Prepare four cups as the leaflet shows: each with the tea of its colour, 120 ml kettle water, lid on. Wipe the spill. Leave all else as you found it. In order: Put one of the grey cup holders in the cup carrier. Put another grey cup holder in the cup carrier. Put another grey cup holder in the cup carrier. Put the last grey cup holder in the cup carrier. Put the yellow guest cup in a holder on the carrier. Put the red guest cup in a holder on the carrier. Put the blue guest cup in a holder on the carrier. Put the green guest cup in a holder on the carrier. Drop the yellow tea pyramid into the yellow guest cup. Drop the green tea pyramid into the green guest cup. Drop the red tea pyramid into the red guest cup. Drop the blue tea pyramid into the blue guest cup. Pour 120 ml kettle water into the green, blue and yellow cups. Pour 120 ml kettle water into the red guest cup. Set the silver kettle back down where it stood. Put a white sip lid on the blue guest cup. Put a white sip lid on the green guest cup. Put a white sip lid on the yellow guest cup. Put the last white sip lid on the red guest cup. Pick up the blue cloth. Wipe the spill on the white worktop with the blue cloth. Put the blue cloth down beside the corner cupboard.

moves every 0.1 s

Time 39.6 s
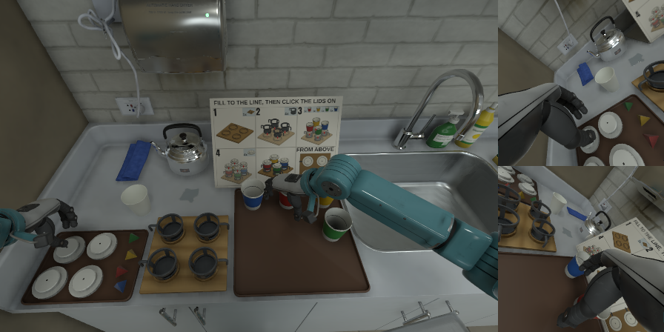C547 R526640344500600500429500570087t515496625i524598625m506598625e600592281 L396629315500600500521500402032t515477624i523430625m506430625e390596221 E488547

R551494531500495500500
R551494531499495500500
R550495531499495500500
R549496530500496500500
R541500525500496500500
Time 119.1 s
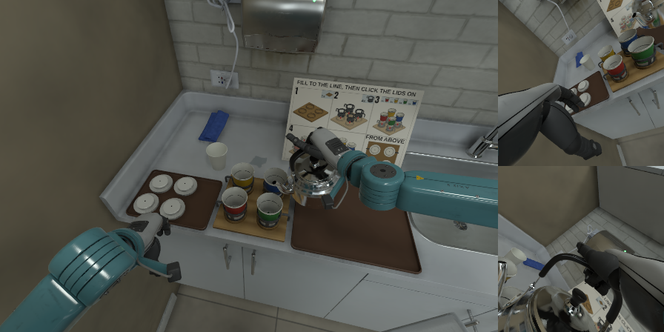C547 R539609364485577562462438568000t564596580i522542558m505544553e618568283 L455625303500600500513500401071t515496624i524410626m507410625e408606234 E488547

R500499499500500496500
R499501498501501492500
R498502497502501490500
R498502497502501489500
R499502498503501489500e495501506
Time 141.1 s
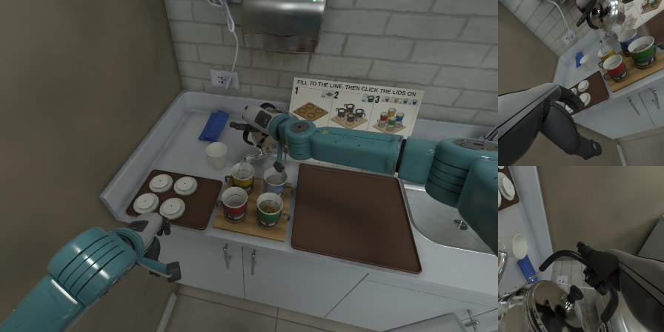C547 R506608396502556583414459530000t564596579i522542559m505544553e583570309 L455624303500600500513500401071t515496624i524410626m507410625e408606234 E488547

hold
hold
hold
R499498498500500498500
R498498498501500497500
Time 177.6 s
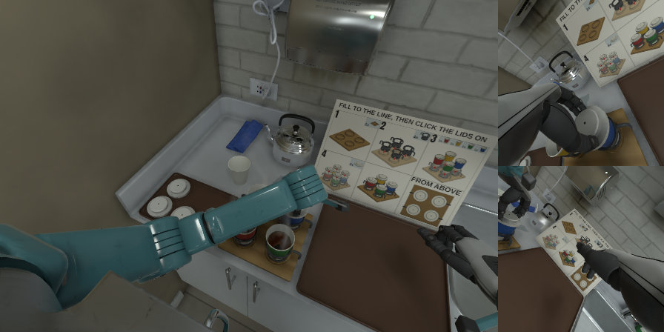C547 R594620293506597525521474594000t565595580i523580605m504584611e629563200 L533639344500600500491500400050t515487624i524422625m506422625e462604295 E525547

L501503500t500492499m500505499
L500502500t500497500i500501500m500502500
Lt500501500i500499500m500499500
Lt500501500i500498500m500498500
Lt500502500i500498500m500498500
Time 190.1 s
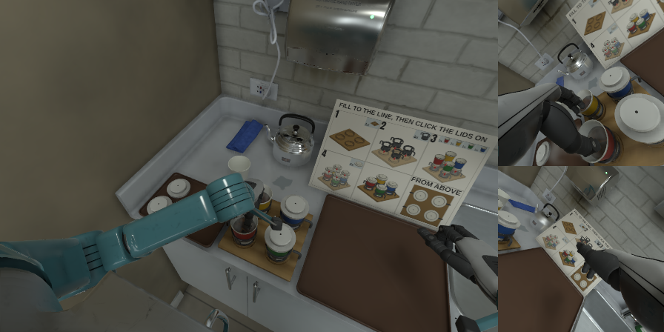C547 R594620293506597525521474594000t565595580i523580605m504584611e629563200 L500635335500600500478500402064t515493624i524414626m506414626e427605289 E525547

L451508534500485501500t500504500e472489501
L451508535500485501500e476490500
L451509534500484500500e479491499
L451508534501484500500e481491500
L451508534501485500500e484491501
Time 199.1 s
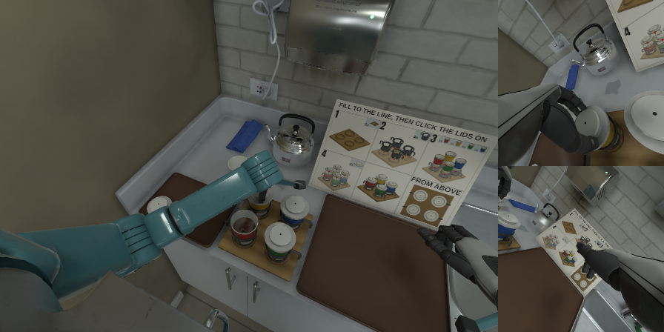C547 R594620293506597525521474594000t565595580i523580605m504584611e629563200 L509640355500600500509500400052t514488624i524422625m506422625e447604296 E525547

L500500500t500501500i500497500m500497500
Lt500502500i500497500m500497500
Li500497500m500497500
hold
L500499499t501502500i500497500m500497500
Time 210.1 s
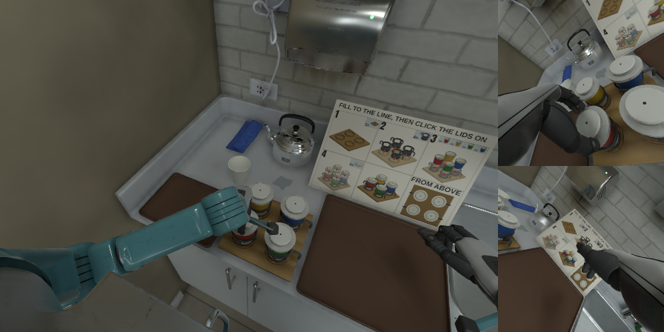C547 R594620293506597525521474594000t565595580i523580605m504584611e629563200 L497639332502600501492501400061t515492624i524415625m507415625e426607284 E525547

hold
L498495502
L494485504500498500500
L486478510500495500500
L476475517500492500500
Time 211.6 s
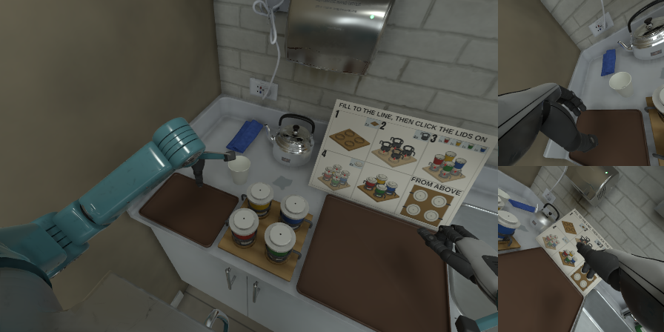C547 R594620293506597525521474594000t565595580i523580605m504584611e629563200 L468620353500600500526500404048t515485624i524422625m507422625e417599293 E525547

Lt500494499i500504499m500503499
Lt500498500i500501500m500501500
B500502494
Lt500502500 B501505483
Lm500499500 B502509470
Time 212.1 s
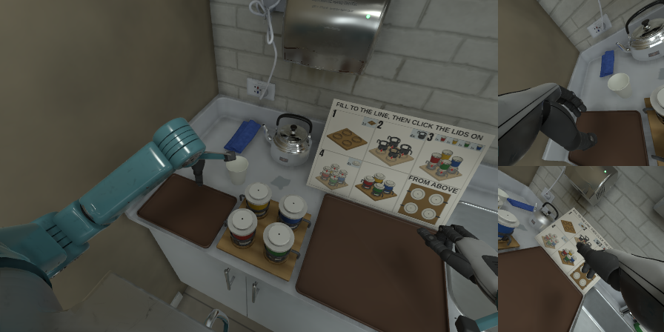C547 R593620293506597525521474594000t565595580i523580605m504584611e628563200 L468620353500600500526500403044t515482624i524424625m507424625e417599294 E525547

B502512459
B502515449
B503518440
B504520433
B504521428
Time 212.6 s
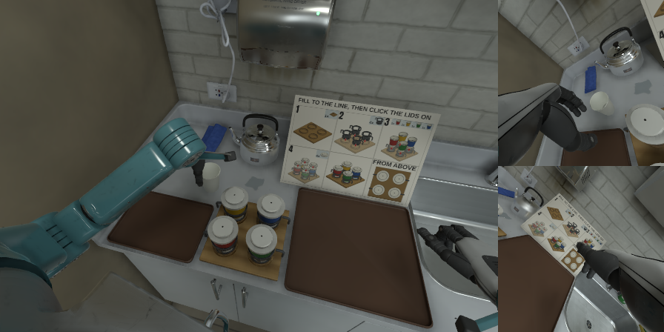C547 R594620293506597525521474594000t565595580i523580605m504584611e629563201 L468620353499600500526500403045t515483624i524423625m507423625e417599293 E525547

B504522425
B504522423
B504522424
B504521427
B504520432
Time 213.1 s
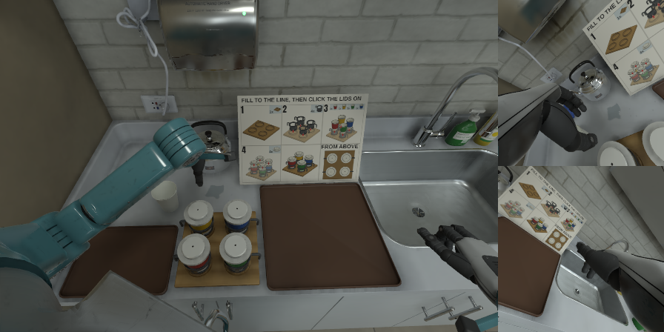C547 R594620293506597525521474594000t565595580i523580605m504584611e627563198 L468620353499600500526500403045t515483624i524423625m507423625e418599296 E525547

B503518439
B503515447
B502512457
B501509468
B501506480
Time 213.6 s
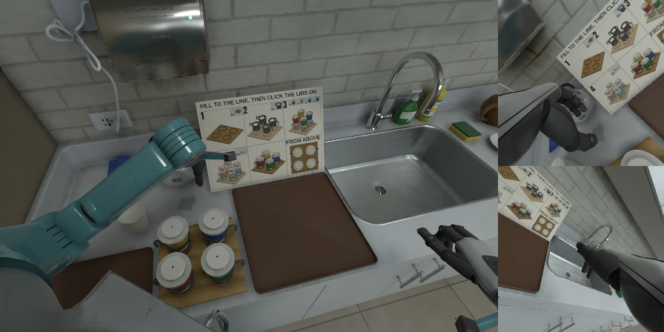C547 R594620293506597525521474594000t565595580i523580605m504584611e628563199 L468620353499600500526500403045t515483624i524423625m507423625e417599294 E525547

hold
hold
hold
hold
hold
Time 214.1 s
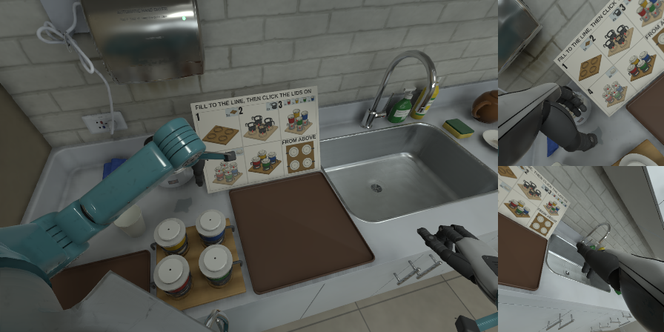C547 R594620293506597525521474594000t565595580i523580605m504584611e629563200 L468620353500600500526500403045t515483624i524423625m507423625e417599293 E525547

hold
L488503505501498500500
L474507510501497500500
L459511515502495501500
L449514518503494501500
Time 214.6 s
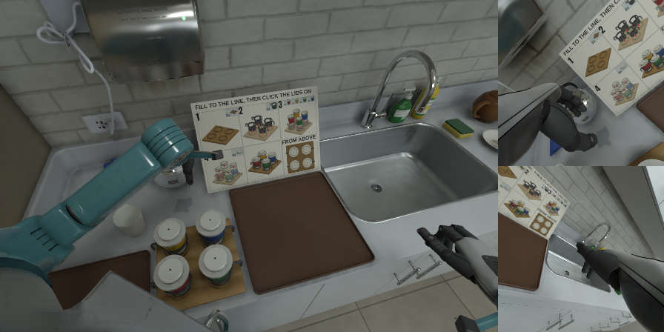C547 R593620293506597525521474594000t565595580i523580605m504584611e629563200 L458622356499600501530502405045t515483624i524423625m507423625e410597289 E525547

L444515520503493501500
L443515521504493501500e473486485
L443516521504493501500e477487487
L442516521504492501500e482489489
L442516521503492502500e487491492
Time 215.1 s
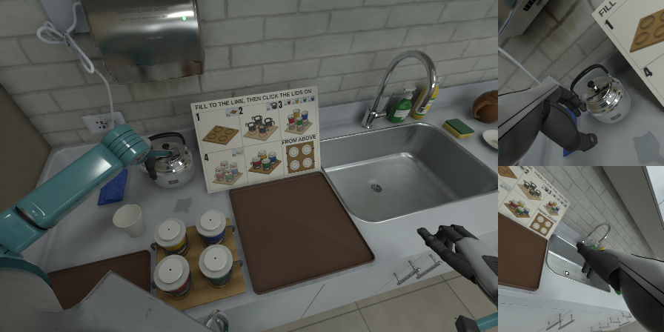C547 R594620293506597525521474594000t565595580i523580605m504584611e629563200 L431630366497600506541507409045t515483624i524423625m507423625e397591282 E525547

L442515521503493502500e490492495
L443516521503493502500e493494498
L444516521504493502500e496496502
L446517520504493502500e500498505
L449518519503493502500e504499508
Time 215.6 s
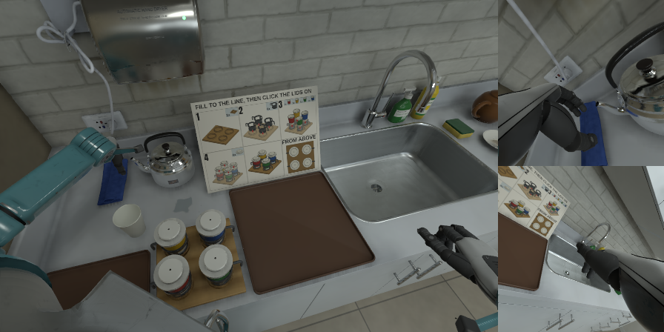C547 R594619293506597525521474594000t565595580i523580605m504584611e629563200 L398639378493599511553513416045t515483624i524423625m507423625e394587282 E525547

L456522517503494502500e508501511
L464526514502495502500
L476527509
L488525505501498501500
L496516502
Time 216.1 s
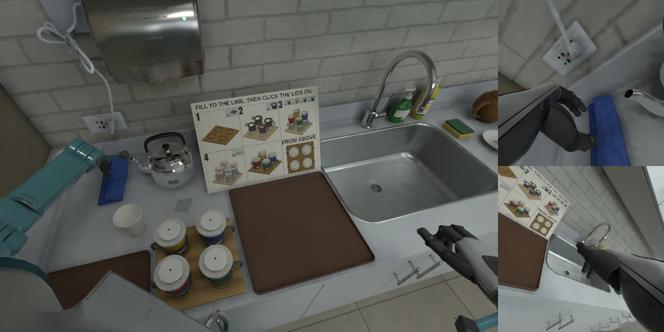C547 R594620293506597525521474594000t565595580i523580605m504584611e629563200 L381652384490599513559517421045t515483624i524423625m507423625e399589288 E525547

hold
L501501500
hold
hold
hold
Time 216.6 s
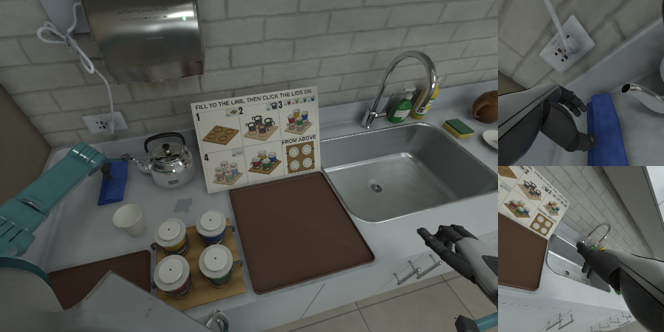C547 R594620293506597525521474594000t565595580i523580605m504584611e629563200 L381653385490599514559517421045t515483624i524423625m507423625e400590288 E525547

hold
hold
L501500500
hold
hold
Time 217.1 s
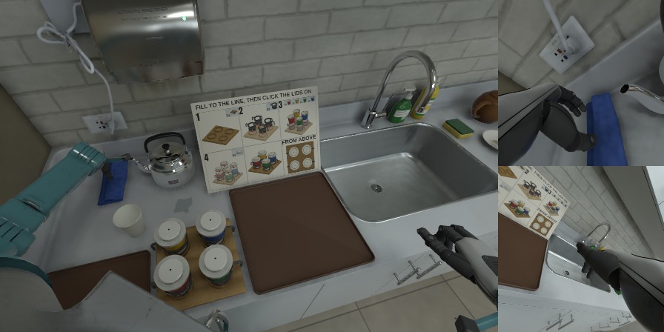C547 R594620293506597525521474594000t565595580i523580605m504584611e629563200 L381653385490598514559517421045t515483624i524423625m507423625e401590288 E525547

hold
L500507500
L500514500
L500520500
L500522500
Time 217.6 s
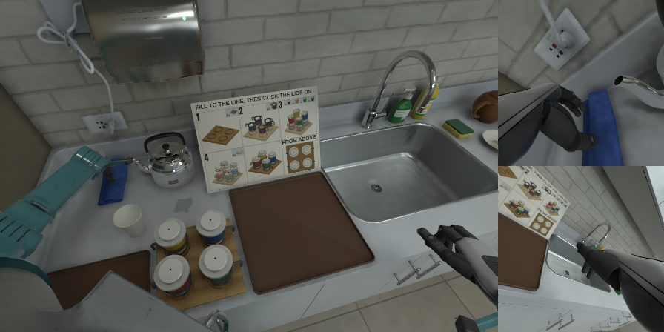C547 R594620293506597525521474594000t565595580i523580605m504584611e629563200 L381658385490599514559517421045t515483624i524423625m507423625e403592289 E525547

L500521500
L501518500
L500511500
hold
Lt501498500i500503500m500502500
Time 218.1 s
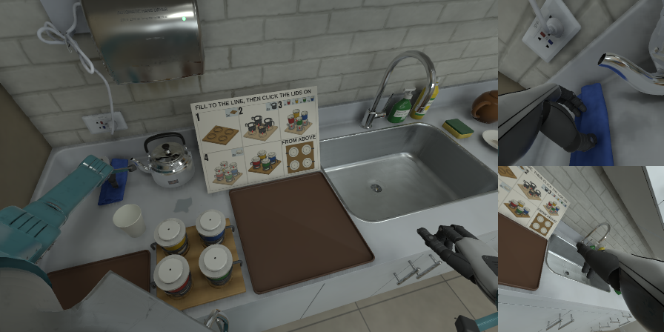C547 R593620293506597525521474594000t565595580i523580605m504584611e628563201 L381665385490598514559517421045t515483624i524423625m507423625e407593292 E525547

Lt501496501i500505500m500505500
Li500505500
Lt500496500i500505500m500505500
Lt500496500i500505500m500505500
Lt500496500i500505500m500505500
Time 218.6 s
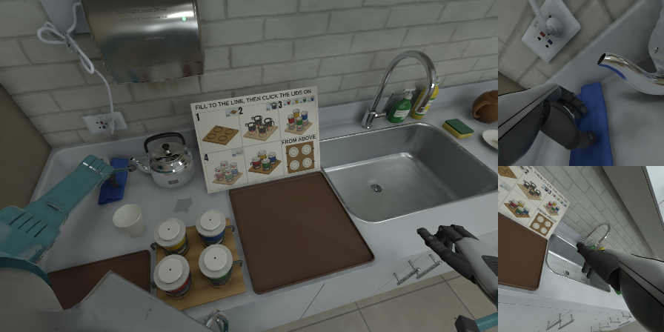C547 R593620293506597525521474594000t565595580i523580605m504584611e629563201 L381665385490599514559517421034t515479624i524431625m507429625e407593292 E525547

Lt500496500i500505500m500505500
Lt500496500i500505500m500505500
Lt501496500i500505500m500505500
Lt501496500i500505500m500505500
Lt500496500i500506500m500505500
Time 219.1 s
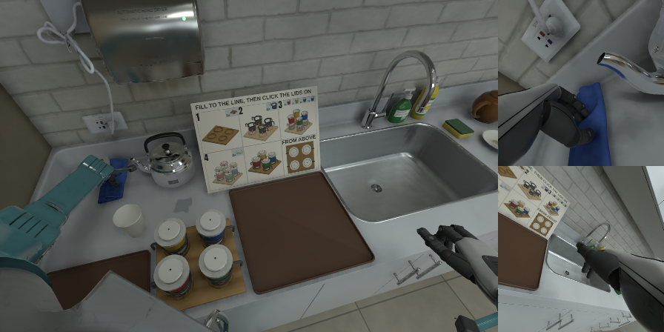C547 R593620293506597525521474594000t565595580i523580605m504584611e629563201 L381665385490599514559517421020t515473624i524438626m506437625e407593292 E525547

Li500506500m500505500
Lt500496500i500506500m500505500
Li500506500m500505500
Lt500496501i500506500m500505500
Lt500496500i500507499m500506500
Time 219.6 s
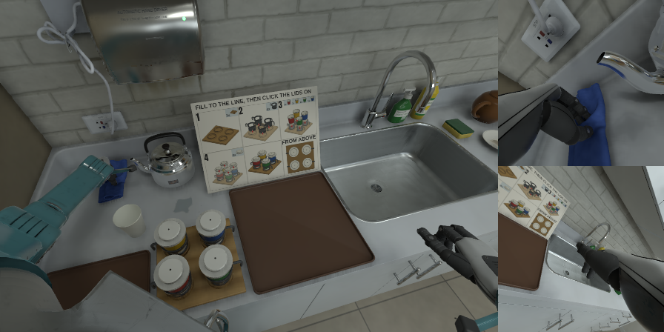C547 R593620293506597525521474594000t565595580i523580605m504584611e629563201 L381665385490598514559517421008t515468624i524446626m507444626e407593292 E525547

Lt500495500i500507498m500506499
Lt501494499m500506499
Lt501497500i499504499m500507499
Lt501493498i498502499m499503498
Lt502483495i497507498m498508496
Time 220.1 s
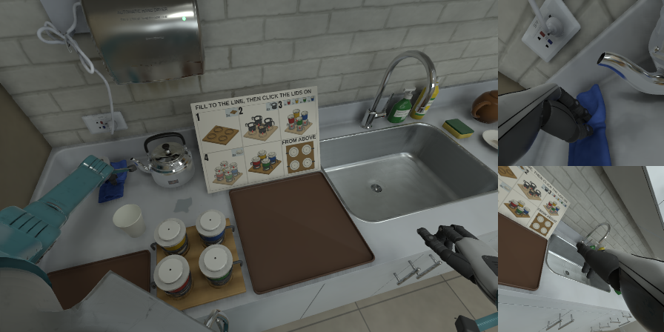C547 R593620293506597525521474594000t565595580i523580605m504584611e629563201 L381665385490598514559517421003t515468625i525451625m507449626e407593292 E525547

Lt503473490i496512495m498512493
Lt504471488i495514494m499514492
hold
Lt504471488
hold
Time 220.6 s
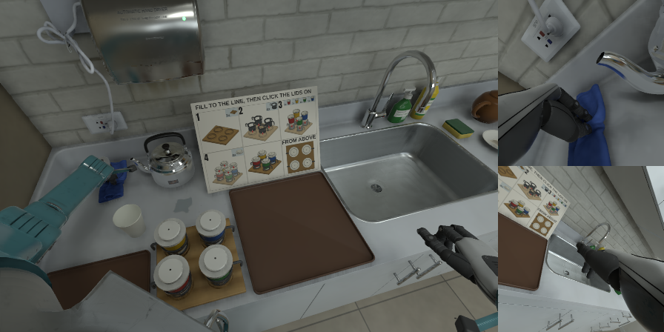C547 R593620293506597525521474594000t565595580i523580605m504584611e629563201 L381665385490598514559517421000t514465624i525451625m502451625e407593292 E525547

hold
hold
L499490499
L499476499
L499464500
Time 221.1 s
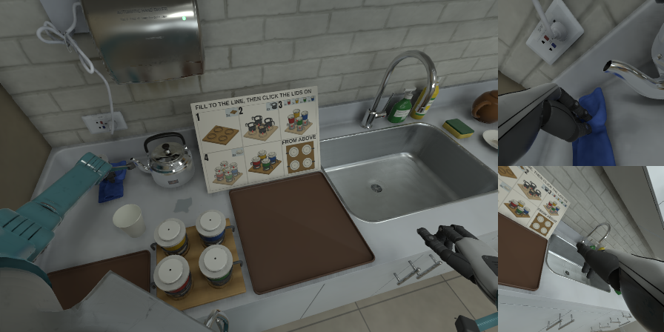C547 R594620293506597525521474594000t565595580i523580605m504584611e629563200 L381662385489598514559517421000t514465624i524451625m502451625e404593290 E525547

L500458500
L501456500
L501456500e479482494
L501456499e480480496
L503457497
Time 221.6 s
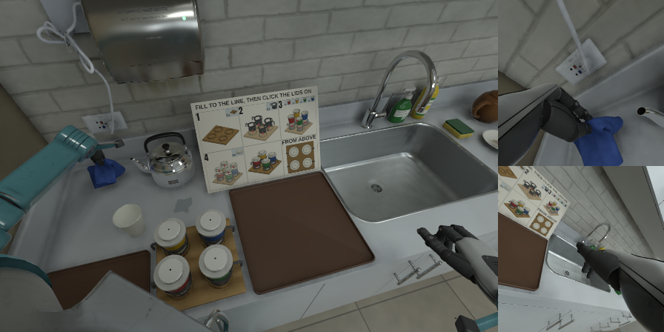C547 R594620293506597525521474594000t565595580i523580605m504584611e629563200 L381640385489598514559518421000t514464624i525451625m502451625e394585286 E525547

L511462489498500499500
L520470480497500498500
L528481473497500497500
L533491469496500497500
L537498471496500497500
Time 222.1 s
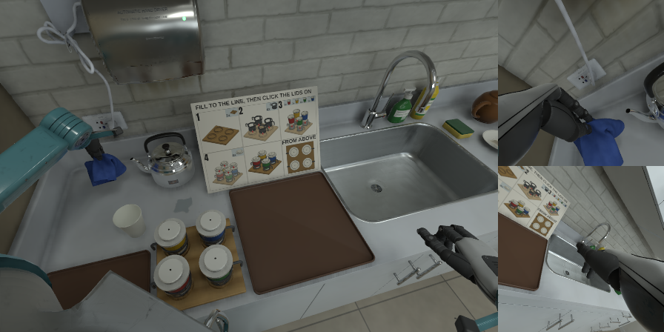C547 R594620293506597525521474594000t565595580i523580605m504584611e629563200 L393624374492599510560513421000t514464624i524451625m502451625e388582279 E525547

L540500475496500497500e502506495
L544503482496500497500e506507503
L546504488496500498500e511510510
L548506493497500498500e517513515
L548506495497500498500
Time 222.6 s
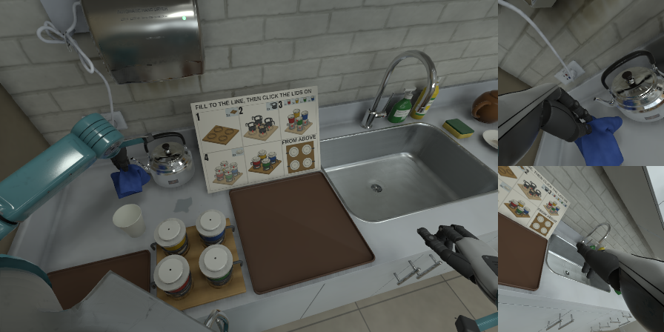C547 R594620293506597525521474594000t565595580i523580605m504584611e629563200 L416625365496600504560506420000t514464624i524451625m502451625e393586281 E525547

L548506496497500497500
L547506497497500497500
L539505498
L529504498498500499500
L516502499
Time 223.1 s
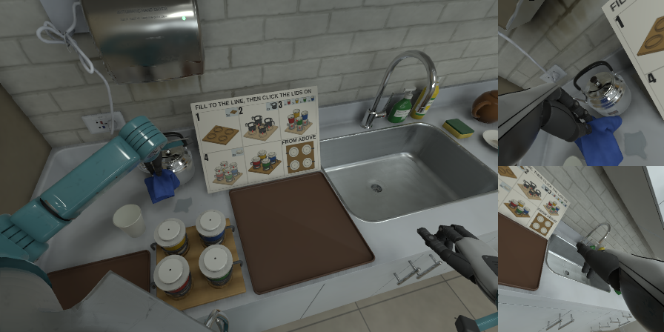C547 R593620293506597525521474594000t565595580i523580605m504584611e629563200 L437628363499600500560501420000t514465624i524451625m502451625e405594288 E525547

L506501500
hold
hold
hold
hold
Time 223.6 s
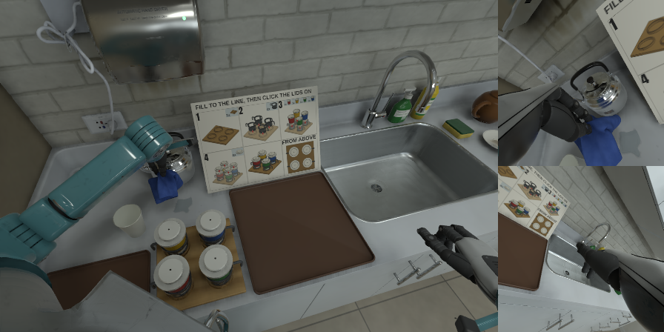C547 R594620293506597525521474594000t565595580i523580605m504584611e629563200 L439628363500600500560500420000t514465624i524451625m502451625e406594289 E525547

hold
L499501499
hold
hold
hold
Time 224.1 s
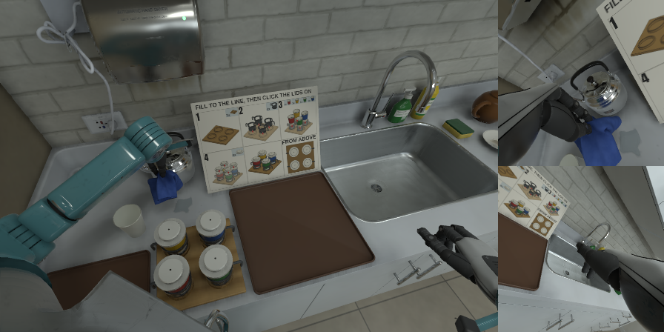C547 R594620293506597525521474594000t565595580i523580605m504584611e629563200 L439629363500600500560500420000t514465624i524451625m502451625e406594289 E525547

hold
hold
hold
hold
L500511500
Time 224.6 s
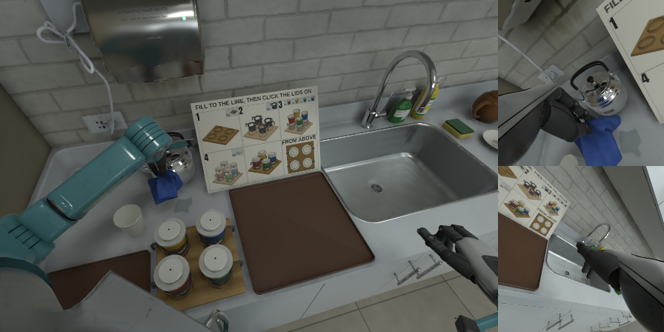C547 R594620293506597525521474594000t565595580i523580605m504584611e629563200 L439629363500600500560500420000t514465624i524451625m502451625e406594289 E525547

L500524500
L500534500
L500538500
L500541500e504507492
L500540500
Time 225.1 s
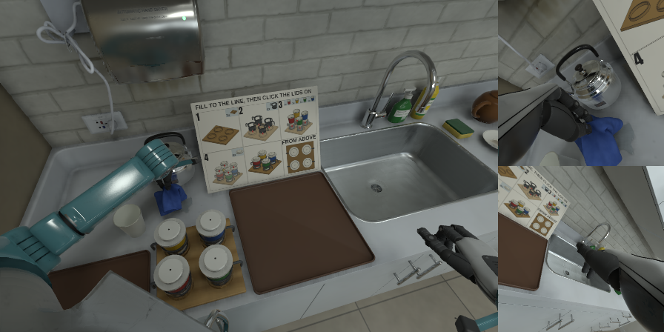C547 R594620293506597525521474594000t565595580i523580605m504584611e629563200 L439646363500600499560499420000t514465624i524451625m502451625e408598285 E525547

L500538500
L500536499
L500529500
L501522500
L508514502
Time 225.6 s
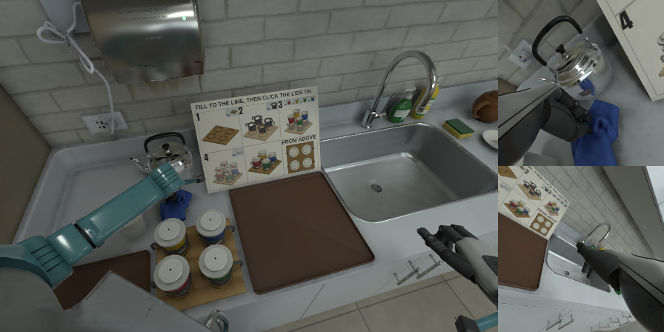C547 R594620293506597525521474594000t565595580i523580605m504584611e629563200 L439662363500600499560500420000t514464624i524451625m502451624e413602283 E525547

L517509504
L524505506
L525504505
L516504501
L504504497
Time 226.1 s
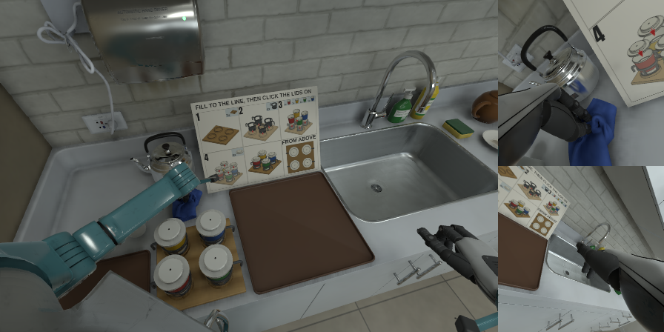C547 R593620293506597525521474594000t565595580i523580605m504584611e629563201 L448664366500600500560500420000t514464624i524451625m502451624e420604286 E525547

L490504492
L483504488
L486504488
L496504491
L509504495e504501501
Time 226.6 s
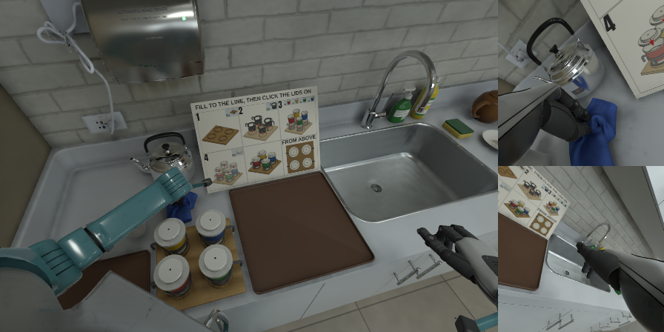C547 R594620293506597525521474594000t565595580i523580605m504584611e629563201 L444663362500600500560500420000t514464624i524451625m502451624e416604283 E525547

L519504497e511503504
L519504497
L511504495
L496503491
L483504488
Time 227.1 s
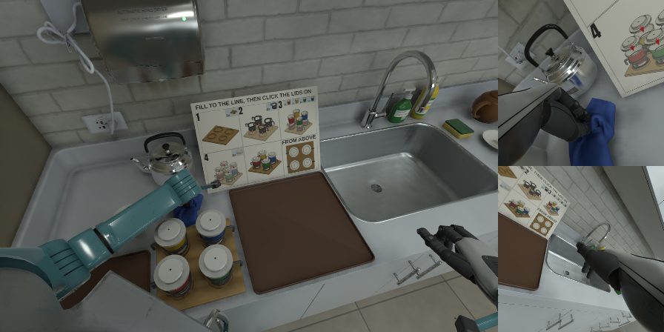C547 R593620293506597525521474594000t565595580i523580605m504584611e629563200 L449664360500600500560500420000t514464624i524451625m502451624e418605283 E525547

L477504487
L478504488
L485504493
hold
hold
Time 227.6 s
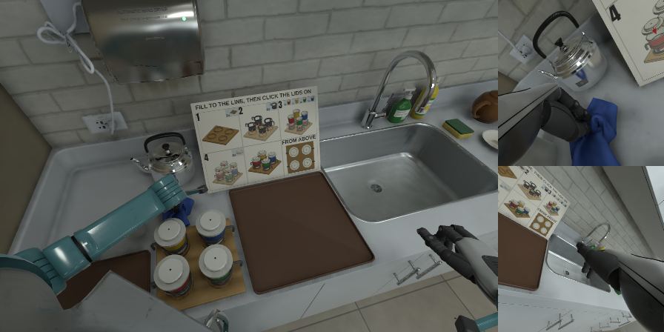C547 R593620293506597525521474594000t565595580i523580605m504584611e629563201 L441664356501600500560500420000t514464624i524451625m502451624e411603279 E525547

hold
hold
L497492498
L497479498
L498467499
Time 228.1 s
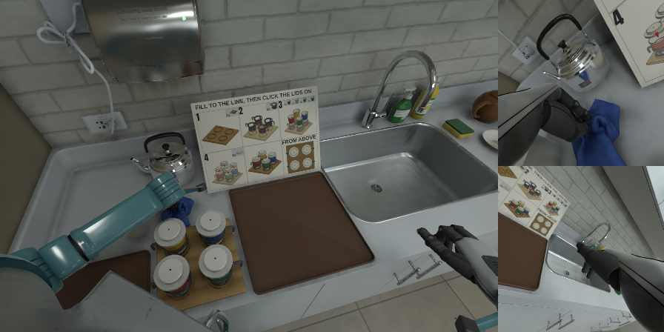C547 R594620293506597525521474594000t565595580i523580605m504584611e629563200 L441660356500600500560500420000t514464624i524451625m502451624e410602278 E525547

L500460500e488490507
L500457500
L500457501
L499457501
L496459501500500500500
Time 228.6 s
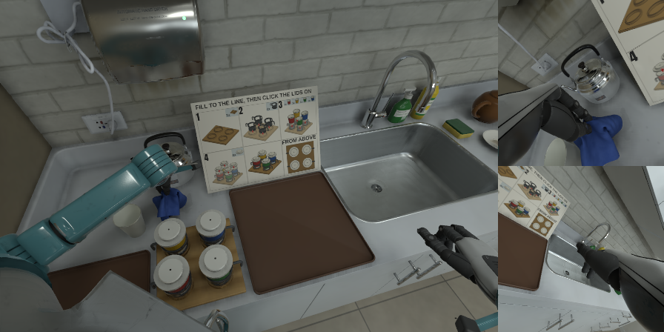C547 R594620293506597525521474594000t565595580i523580605m504584611e629563200 L440638356500600500560500420000t514464624i524451625m502451624e405597282 E525547

L486464503501500501500
L474471507
L464482509501500501500e477481497
L458491510502500501500e476481492
L455496511502500502500e478483488
